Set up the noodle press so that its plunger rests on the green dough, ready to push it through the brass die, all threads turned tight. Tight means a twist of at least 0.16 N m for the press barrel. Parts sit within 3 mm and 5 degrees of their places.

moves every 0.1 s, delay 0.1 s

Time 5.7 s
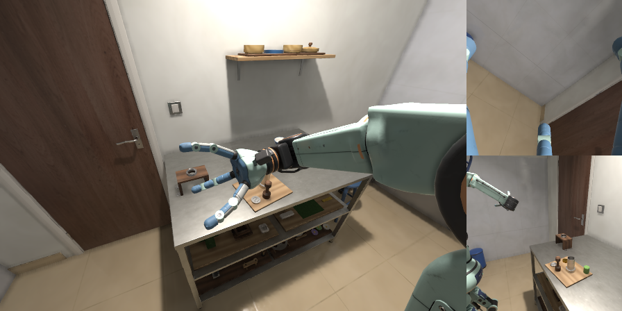C534 R482561310410508458457481588142t500418647i571541647m429541647e547515261

hold
R500497500
R500490500e500490500
R500486500e500483501
R499489502e500484503
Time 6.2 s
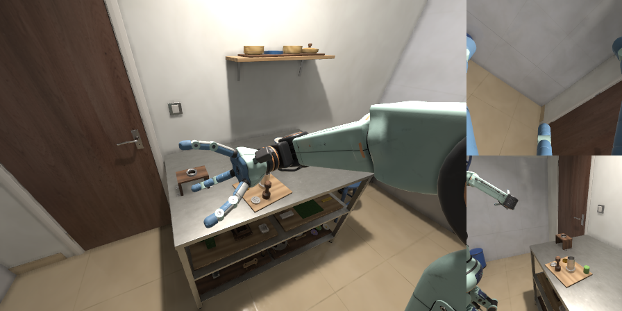C534 R482559311410508458457480588142t500418647i571541647m429541647e547516261

Re500493503
hold
R501500496
hold
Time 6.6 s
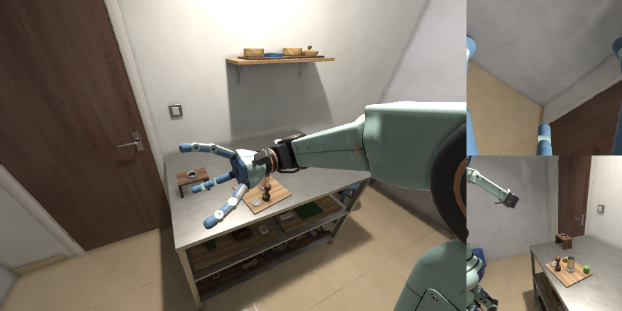C534 R482561311410508458457481588142t500418647i571541647m429541647e547514262

hold
hold
B507503500
B517507500
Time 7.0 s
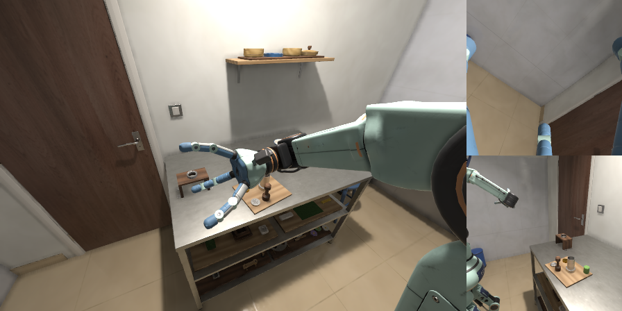C534 R482561311410508458457480588142t500418647i571541647m429541647e547515261

B529512500
B540517501
B548521501
B554523501
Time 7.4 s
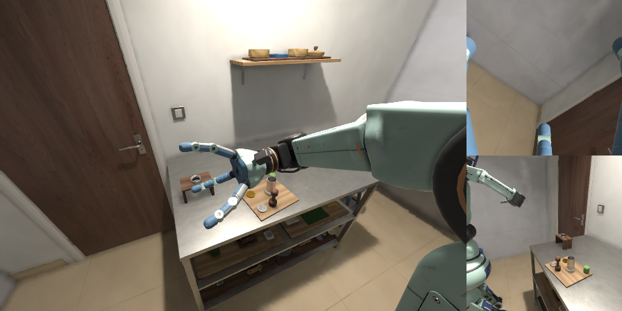C534 R482561311410508458457480588142t500418647i571541647m429541647e547515262

B557524501
B556524501
B554524500
B548521500
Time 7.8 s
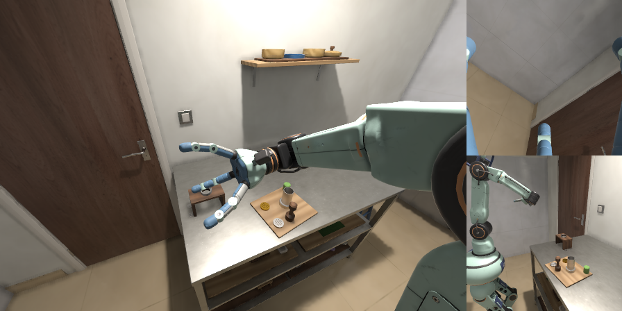C534 R482561311410508458457481588142t500418647i571541647m429541647e549515259

B541518501
B531513501
B520508500
B509504500
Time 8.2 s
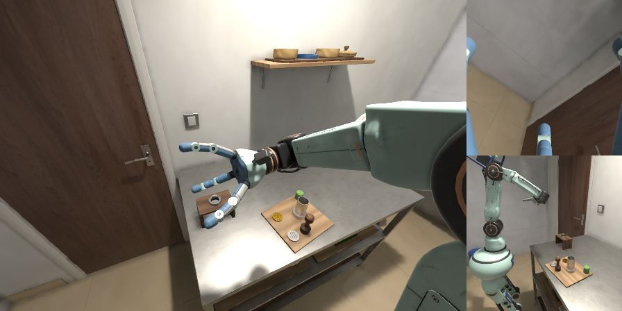C534 R482561311410508458457481588142t500418647i571541647m429541647e548514260

hold
hold
hold
hold
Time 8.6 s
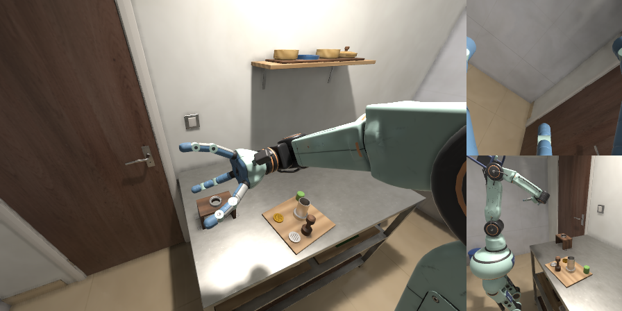C534 R482561311410508458457480588142t500418647i571541647m429541647e547515262

hold
hold
hold
hold
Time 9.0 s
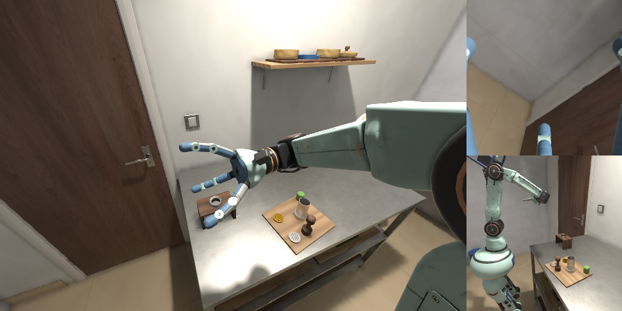C534 R482561311410508458457480588142t500418647i571541647m429541647e547515262

hold
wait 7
R501510505501500496500t500504500i496498500m504498500
R503522511502501491500t500512500i490494500m510494500
R507534518503501487500t500512500i490494500m510494500
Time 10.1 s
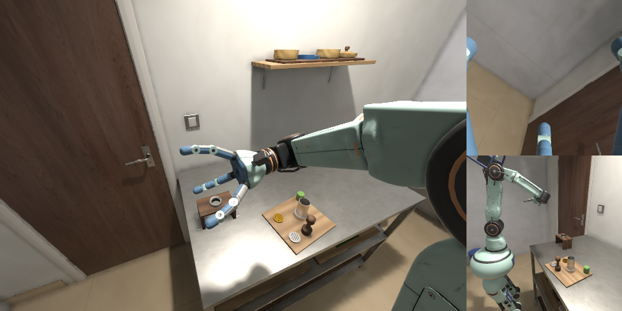C534 R482564312410512458457481588141t500421647i568539647m432539647e547515263

R510542521504501484500t500509499i491495499m509495499
R514546523505502482500t500506500i491495500m509495500
R517547524506501481500t500505500i490495500m510495500
R520546524507500481500t500506500i490494500m510494500
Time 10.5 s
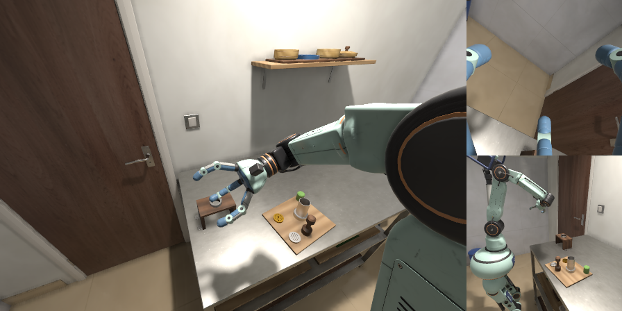C534 R487584322415536461454486588113t500434647i555532647m445532647e547517270

R522545524507500482500t500507500i490494500m510494500
R525544524507500482500t500508500i490494500m510494500
R527543524508500482500t500508500i490494499m510494499
R529541524508499482500t500508500i490494495m510494495
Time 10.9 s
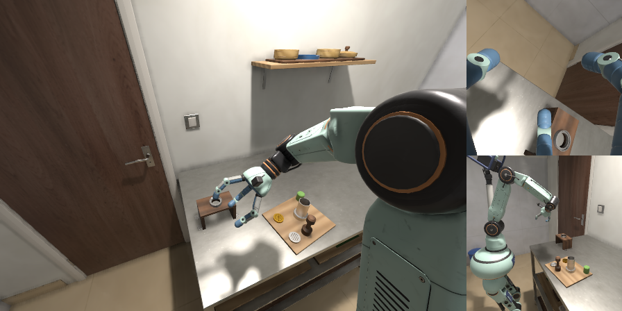C534 R498605333428561466450490586088t500443647i543525647m457525647e547520280

R531539525508498482500t500508500i491495492m509495492
R533538526508498483500t500508500i495497494m505497494
R535537526509497484500t500511494i498499496m502499496
R536534526509497484500t500511493i500500499m500500499
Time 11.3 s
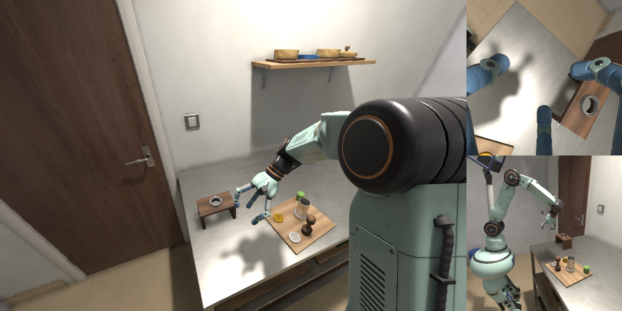C534 R513623344447580472445493583065t500453647i533519639m467519639e547524288

R536532526509496484500t500508500i491495497m509495497
R537531527510495484500t500500501i499500500m501500500
R538529529510495484500t500503498i498499499m502499499
R538527529510495484500t500509495i493496497m507496497
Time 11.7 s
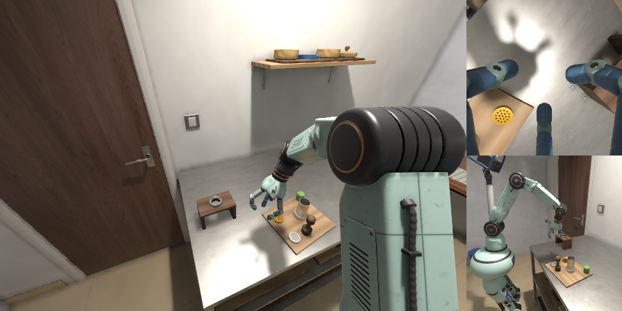C534 R532639359471594483437495578055t500462643i529517638m471517638e549530298

R538525529510494485500t500501496i503501501m497501501
R537523529510493486500
R535521528509493487500
R529516524508494489500
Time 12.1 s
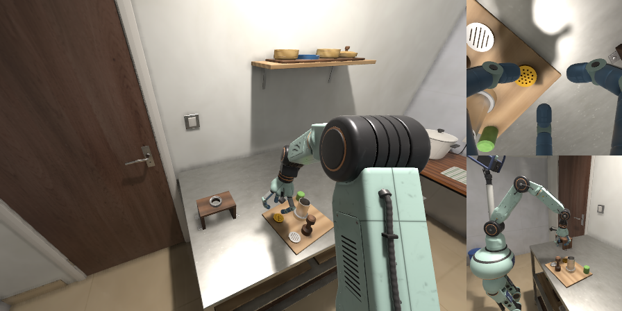C534 R549649372492600495429498570056t500463639i531518639m469518639e551536305

R520511517506495492500i501501500m499501500
R510505508503497495500
hold
hold
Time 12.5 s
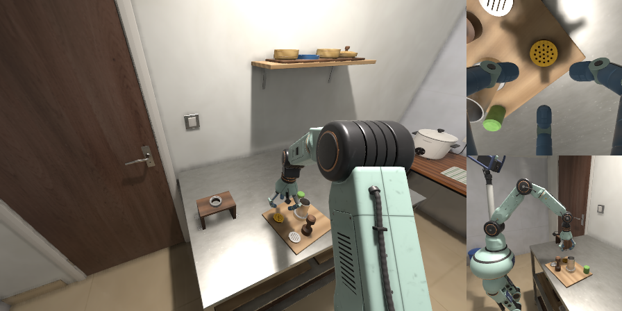C534 R555652377500600499425500567058t500463639i532518639m468518639e551538308

R499500500
R500502500
R500511501
R501523502501501500500
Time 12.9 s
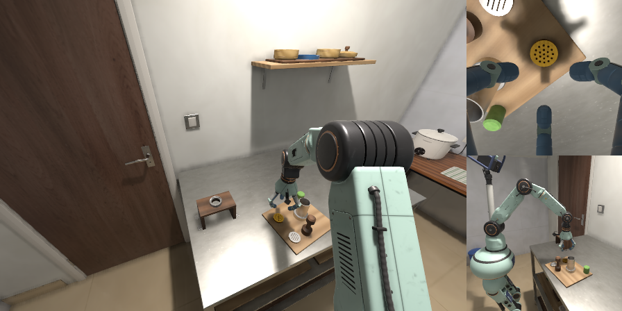C534 R555654377500600500426500567058t500463639i532518639m468518639e551539309

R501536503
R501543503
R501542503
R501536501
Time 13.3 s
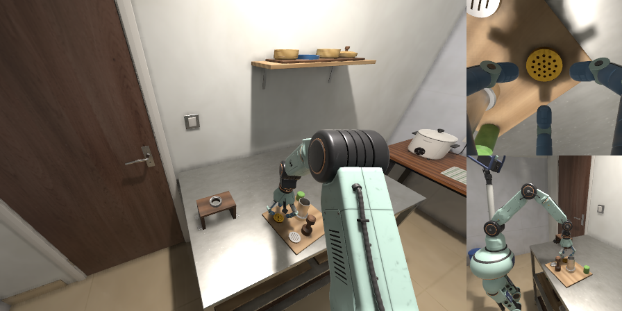C534 R555669378500600500426500567058t500463639i532518639m468518639e552545314

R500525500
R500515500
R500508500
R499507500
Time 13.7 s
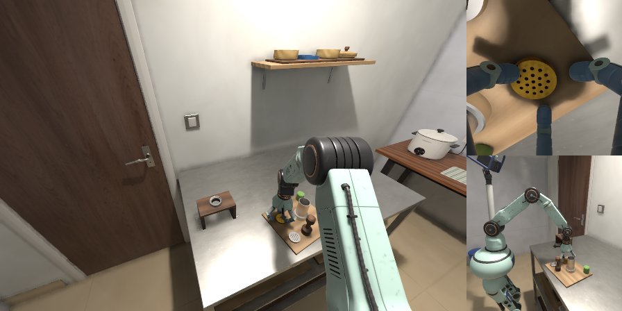C534 R556678379501600500426501567057t500465636i532518639m468518639e552551320

Rt500498503
Rt500497504
R499505501
R499496500t500497505
R501489500501501502500t500496505
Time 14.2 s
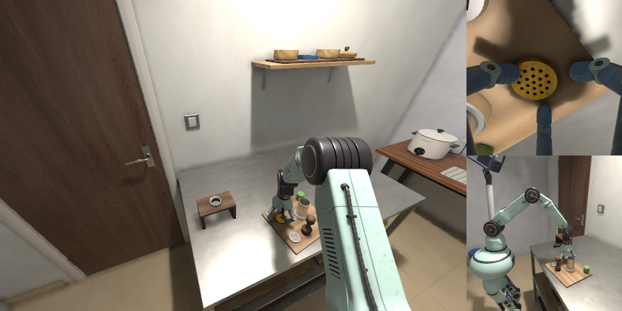C534 R556678379501600500426501567057t500465637i532518639m468518639e552552320

R505497498501502502500
R508511496501502502500t500501499
R506516497t500502498
R502516500t500499500
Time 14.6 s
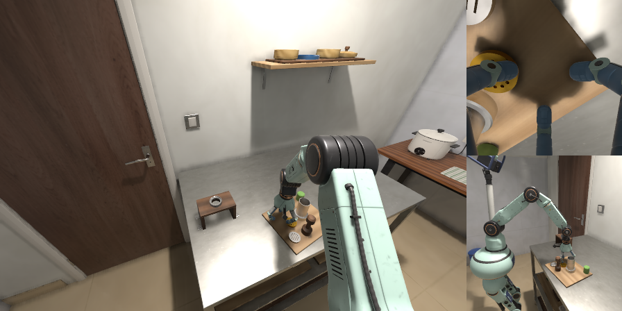C534 R557677378499600500427499569058t500464639i532518639m468518639e553550319

R500514502500500501500
Rt500495505
Rt500494507
Rt500493508
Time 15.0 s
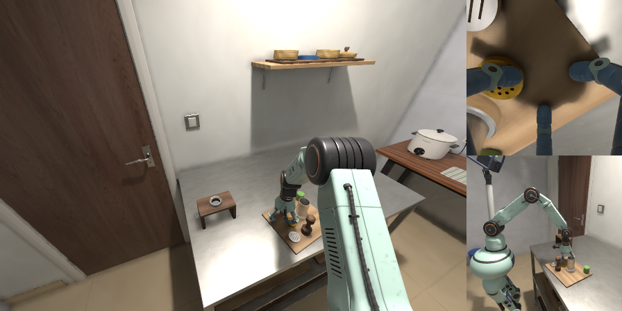C534 R558678377501600499428501569056t500467634i532518639m468518639e553552320

R500510503502498502500t500493508
R500504502501491503500t500492508
R503498502501482503500t500491508
R513495498502472503500
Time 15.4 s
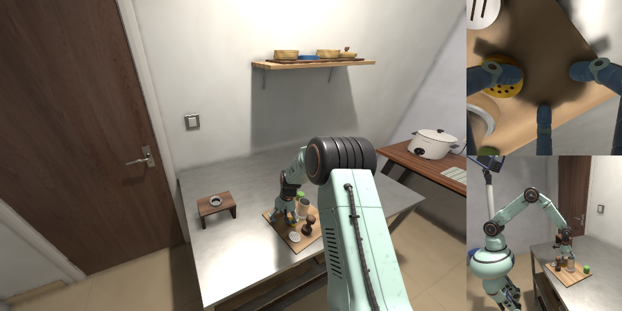C534 R558678377501600499424501565056t500466637i532518639m468518639e553551320

R523495491501466502500t500492504
R525501490501469501500t500495502
R520509492501477501500t500499499
R512514496500487501500t500499499
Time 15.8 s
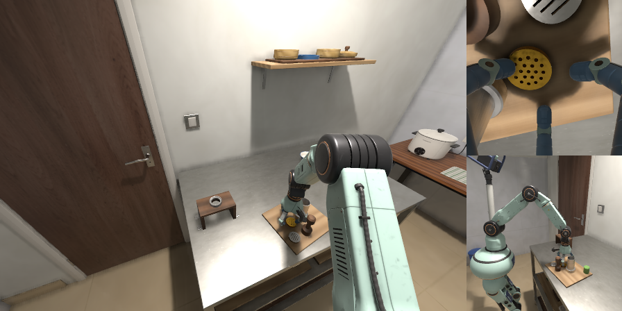C534 R566676374499600500404499526060t500460642i532519639m468519639e557549317

R505513499t500504497
R501510500t500503498
hold
Rt500502500
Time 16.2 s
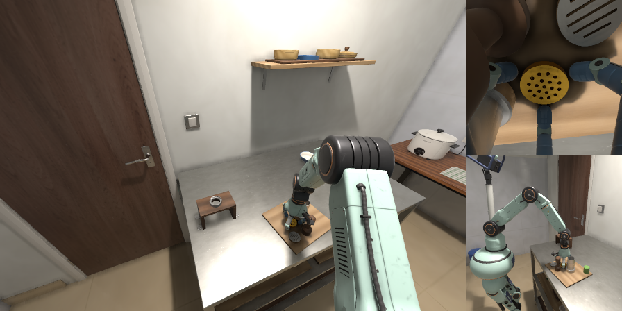C534 R570679373500600500401500515059t500462638i532519639m468519638e560550319

R499507500t500502501
Rt500504499i495497494m504497495
Rt500506495
R498506500m504497496
Ri501500500m504498498
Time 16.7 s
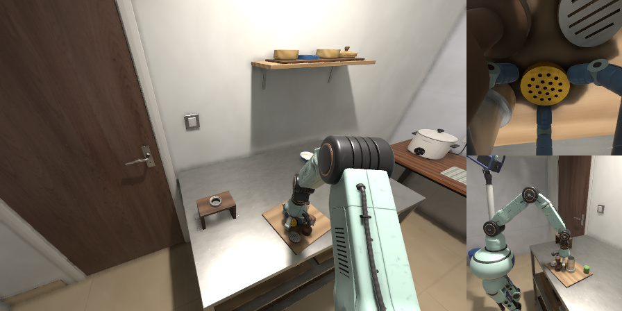C534 R570680373500600500401500515051t500465635i528516634m471516634e560551319

Rt500500502
Rt500497505
Rt500501503i495498498m503498498
Rt500504501i491496495m507496496
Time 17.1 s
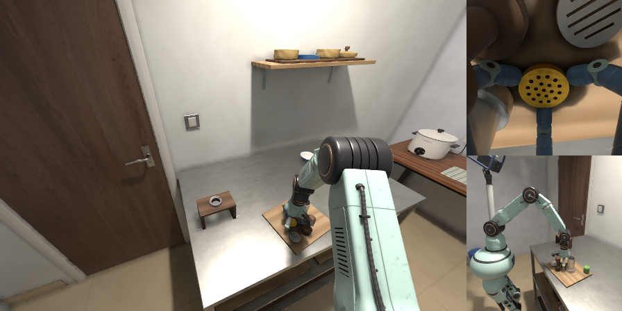C534 R569680373499600500401499515048t500467634i529516634m474515633e560551319

Rt500507499i489494494m509495495
R499501500i492495496
R499500500t500508497i491495497m509495497
R499498500i492495497
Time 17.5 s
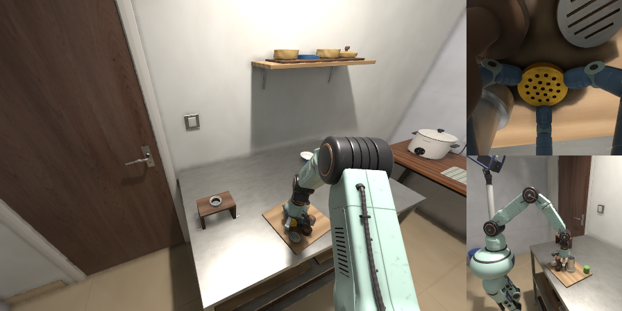C534 R569680373499600500401499515044t500467635i525515631m476514631e560551318

R499495500t500508496
R496487501
R489480502500501500500
R476475503500504500500
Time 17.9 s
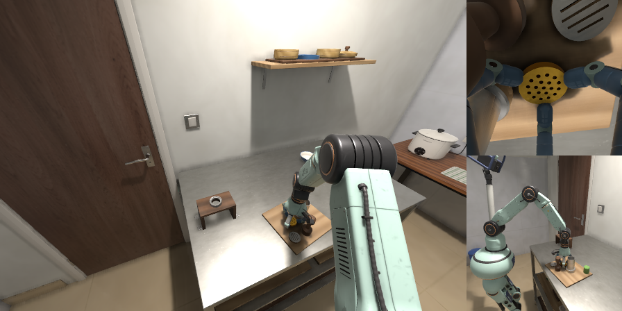C534 R568676373499600500401499516043t500469633i525515632m477514633e559549317

R463474505500508500500
R454473507500510500500t500506498i492494496m508494495
R450472507499511500500
R449472507499511500500
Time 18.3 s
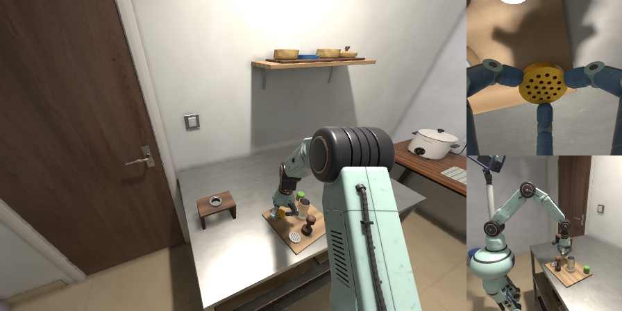C534 R551665375499600500404499528043t500469633i525515633m477514633e551543312

R450472508500511500500
R450472508500511500500
R449472508500511501500
R449472507500512501500
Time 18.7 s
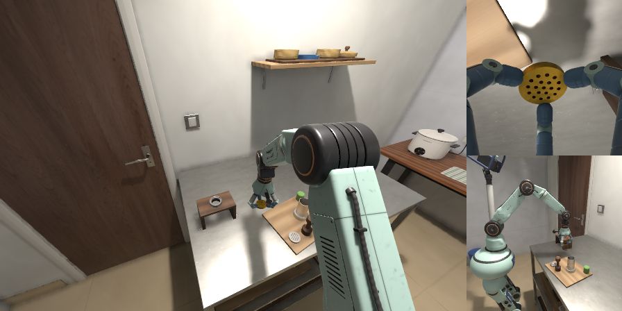C534 R528652378500600500410499544043t500469634i525515633m477514633e541540309

R449472507500512500500
R449472507500512500500i492493496m508493494
R450473507500513501500
R456476507500512501500
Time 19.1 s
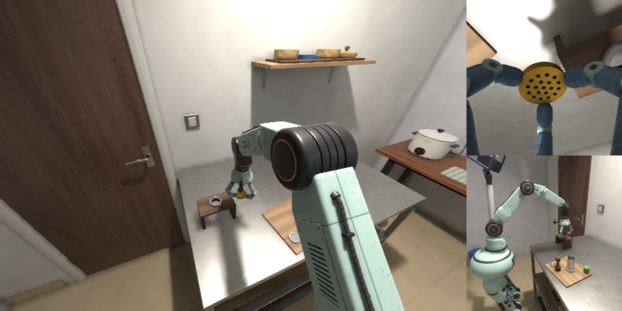C534 R503638382499600501422499562043t500468634i525514633m477514632e529540306

R463480506500510501500
R472485504500507501500
R481490503500504500500
R491495502500502500500
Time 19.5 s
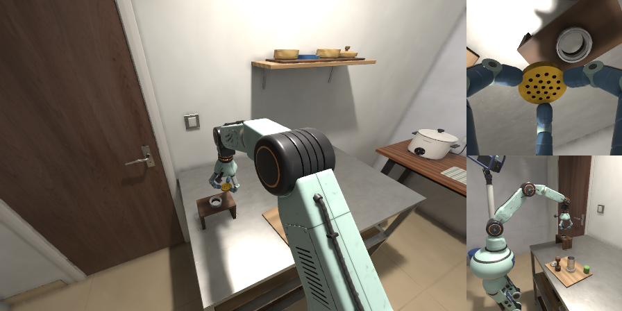C534 R490631383499600501429499571043t500468634i526514633m477514632e525542307

R498499500
hold
hold
R494506501
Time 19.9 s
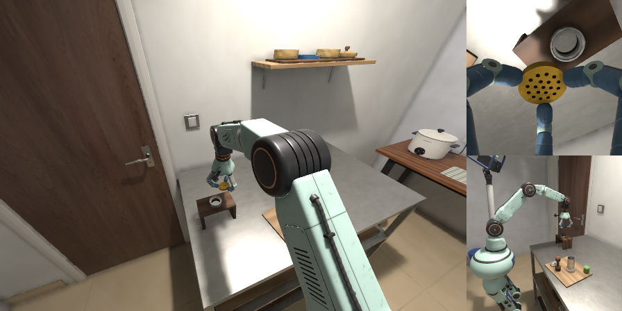C534 R489631384499600501430499571043t500468634i526514633m477514632e523543307

R486515501
R479525501
R477531501
R483534501
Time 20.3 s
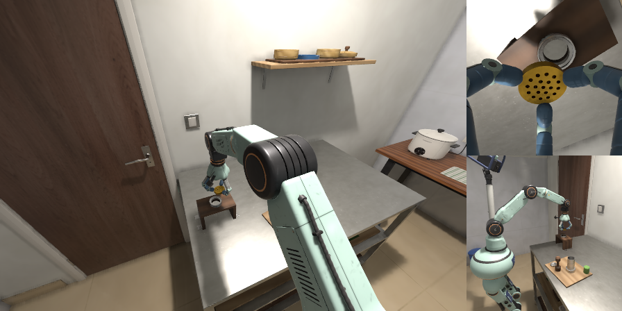C534 R481641384499600500430499571043t500468634i526514633m477514632e518549311

R492532500m507492495
R497525500
R500517500
R500510500
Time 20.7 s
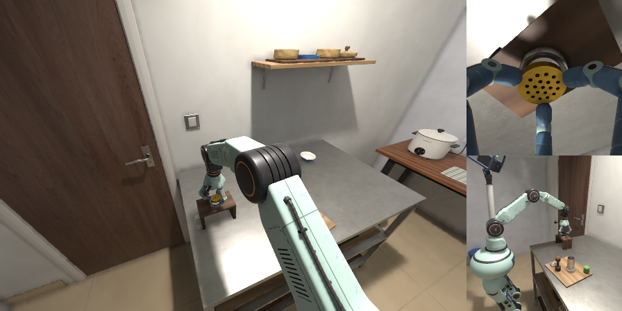C534 R478652384499600500430499571043t500468634i525514633m477513632e516554314

R500507500
hold
hold
hold
